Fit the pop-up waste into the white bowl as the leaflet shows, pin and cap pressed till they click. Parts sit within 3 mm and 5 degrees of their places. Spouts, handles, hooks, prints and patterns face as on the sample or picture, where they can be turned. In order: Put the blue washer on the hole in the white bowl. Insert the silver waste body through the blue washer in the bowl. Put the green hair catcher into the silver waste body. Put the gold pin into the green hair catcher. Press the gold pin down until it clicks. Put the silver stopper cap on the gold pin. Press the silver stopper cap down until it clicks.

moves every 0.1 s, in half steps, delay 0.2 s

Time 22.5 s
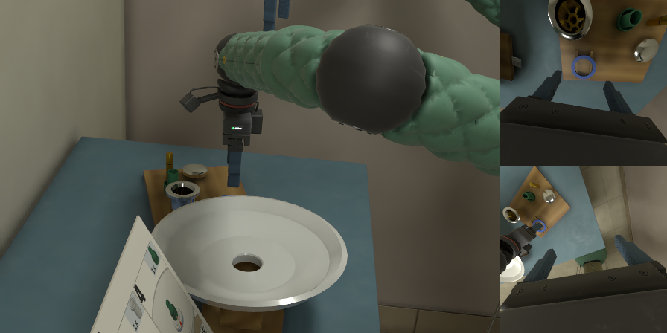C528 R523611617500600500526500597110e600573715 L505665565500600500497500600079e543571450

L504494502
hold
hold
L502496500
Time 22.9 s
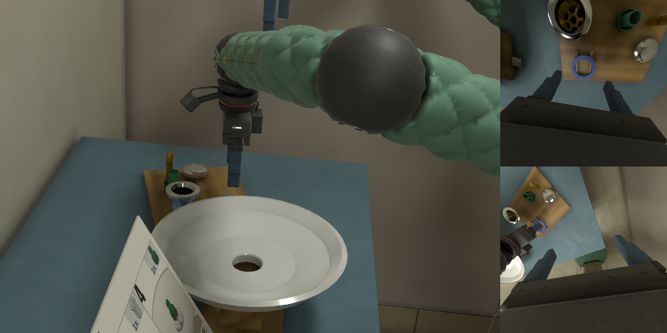C528 R522612617500600500526500597110e600573715 L506665565500600500497500600079e543571450

hold
L502498500500498500500
L502508500500496500500
L502518500500494500500
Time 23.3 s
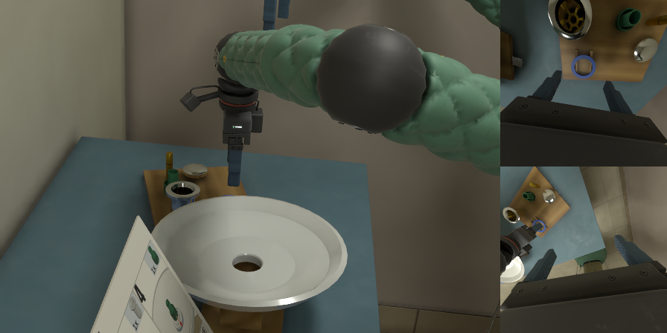C528 R522612617500600500526500597110e600573715 L506665565500600500497500600079e543571450

L502532500500494500500
L502542500500494500500e478540507
L502546500e474554501
L502542500e476550503
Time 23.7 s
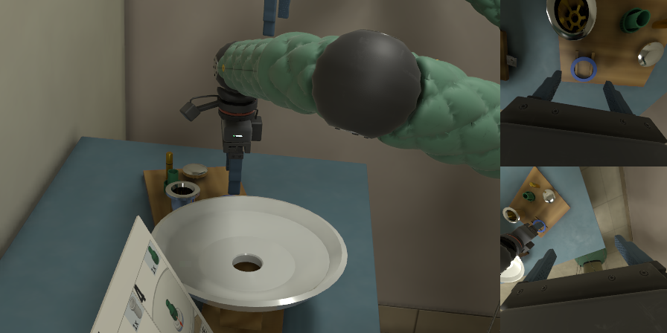C528 R523612617500600500526500597110e600574715 L506671565500600500493500600079e541574451

L502534500e482532509
L502524502e486520512
L502514502e488514512
L502508500e490512510
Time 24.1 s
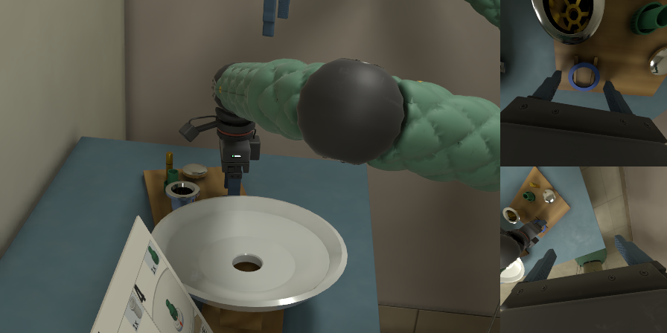C528 R522612617500600500526500597110e600574715 L505679565500600500492500600079e538581450

L502504500e492510510
hold
hold
L502496500500500500477
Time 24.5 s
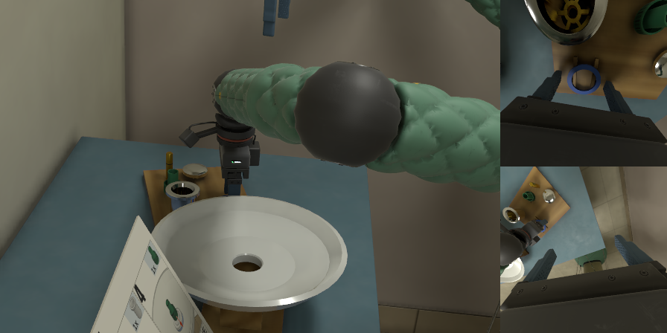C528 R522612617500600500526500597110e600574715 L505681565500600500492500600079e538581451

hold
hold
L502496502
hold
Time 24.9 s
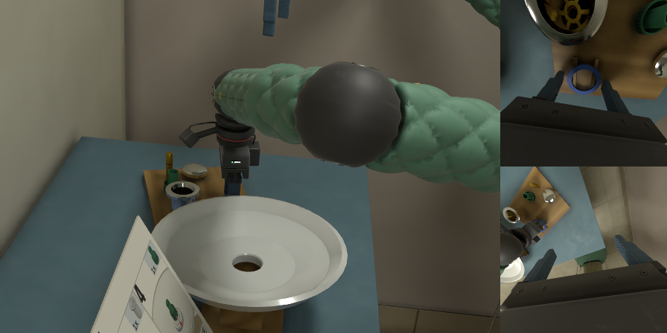C528 R523611617500600500526500597110e600574715 L505681565500600500492500600060e538581451

hold
L502494500
L502482500
L502466500
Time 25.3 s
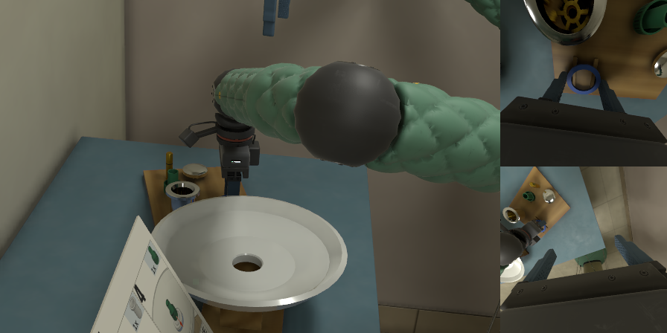C528 R522612617500600500526500597110e600574715 L505681565500600500492500600060e538581451

L504440498
L504418490e516474491
L505406470500502500500e527472471
L508408448500506500500e536482451
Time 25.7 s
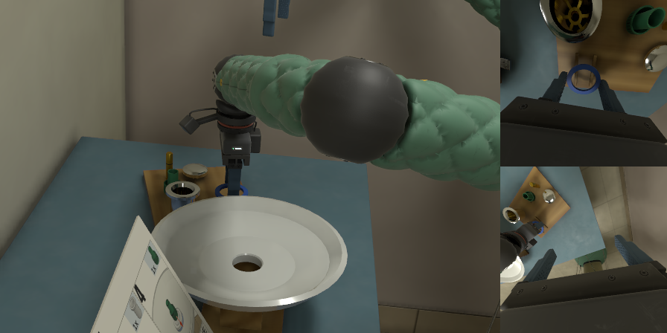C528 R522612617500600500526500597110e600574715 L505670564500600500492500600060e541577448

L511418424500512500500e542498433
L511434412500514500500e547508426
L509446400500516500500e551516420
L511458396498516500500e553526418
